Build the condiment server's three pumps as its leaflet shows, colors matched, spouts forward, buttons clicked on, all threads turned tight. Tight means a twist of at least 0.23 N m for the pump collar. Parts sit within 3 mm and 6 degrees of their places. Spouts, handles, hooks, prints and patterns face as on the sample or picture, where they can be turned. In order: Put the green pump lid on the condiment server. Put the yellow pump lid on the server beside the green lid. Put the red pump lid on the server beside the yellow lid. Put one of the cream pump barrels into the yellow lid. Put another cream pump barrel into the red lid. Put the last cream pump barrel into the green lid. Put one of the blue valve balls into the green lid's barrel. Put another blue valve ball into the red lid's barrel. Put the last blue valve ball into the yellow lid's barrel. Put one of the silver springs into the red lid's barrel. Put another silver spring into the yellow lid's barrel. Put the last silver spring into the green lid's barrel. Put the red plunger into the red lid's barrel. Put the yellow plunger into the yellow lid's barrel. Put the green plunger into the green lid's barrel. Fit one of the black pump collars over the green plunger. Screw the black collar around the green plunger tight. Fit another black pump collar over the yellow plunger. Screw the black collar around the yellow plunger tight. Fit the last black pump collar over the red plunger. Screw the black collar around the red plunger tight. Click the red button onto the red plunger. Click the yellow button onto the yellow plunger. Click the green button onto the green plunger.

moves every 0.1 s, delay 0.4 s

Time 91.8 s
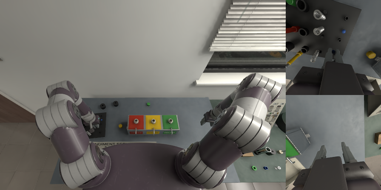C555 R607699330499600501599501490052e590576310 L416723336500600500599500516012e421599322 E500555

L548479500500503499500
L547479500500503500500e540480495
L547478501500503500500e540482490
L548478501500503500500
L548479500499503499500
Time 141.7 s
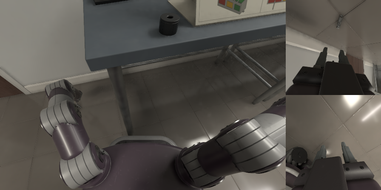C555 R610691292500600500596500473052e596565285 L363699386444571543439500421040e416602326 E500555

L501535496500498500500
L501539494
L501537495501498500500
L501527496
L501517497
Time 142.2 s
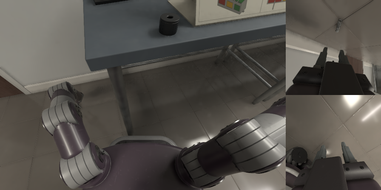C555 R610691292500600500596500473052e596565286 L363705386444571542440500420040e416608327 E500555

L500507499
hold
hold
hold
hold
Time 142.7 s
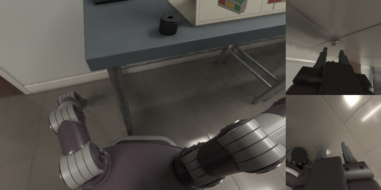C555 R610691292500600500596500473052e596565285 L364722383442571541442500418040e416623326 E500555

hold
L500499501
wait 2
L500499500
L500500500
L500503500
L500505500
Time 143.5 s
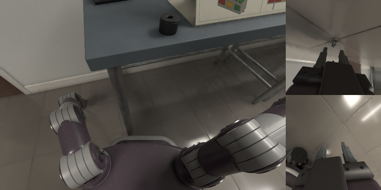C555 R610691292500600500596500473052e596565285 L364723384442571541442500418040e416624326 E500555

L500505499
L500504500
L499504500
L500505500
L500506500499500500500
L500505500
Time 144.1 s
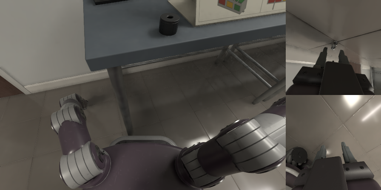C555 R610691292500600500596500473052e596565285 L364725384442571541442500418040e417626326 E500555

L500504500
L500503500
L500503500
L500502500
L500503500
